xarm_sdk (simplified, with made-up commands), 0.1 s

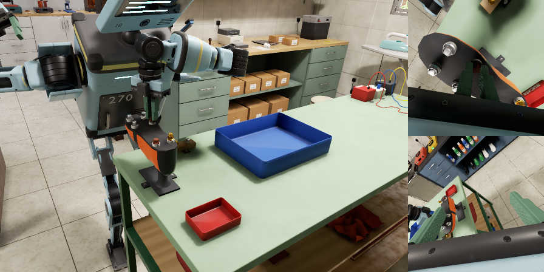R 202 -403 1181, 86 8 -51, -16 -90 -40, 110. L 404 -46 978, 0 0 -100, 87 49 -1, 13. Base. Camera 1220 -382 1354, -75 49 -45, 53 85 4
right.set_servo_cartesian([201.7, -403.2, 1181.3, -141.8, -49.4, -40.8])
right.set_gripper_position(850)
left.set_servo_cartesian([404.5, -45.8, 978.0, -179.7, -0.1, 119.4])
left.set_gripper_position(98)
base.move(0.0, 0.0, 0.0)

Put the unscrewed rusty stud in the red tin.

right.set_servo_cartesian([201.9, -403.1, 1181.3, -141.8, -49.4, -40.8])
left.set_servo_cartesian([405.3, -45.6, 978.0, -180.2, 0.1, 140.4])
left.set_gripper_position(0)
base.move(0.0, -0.1, 0.0)
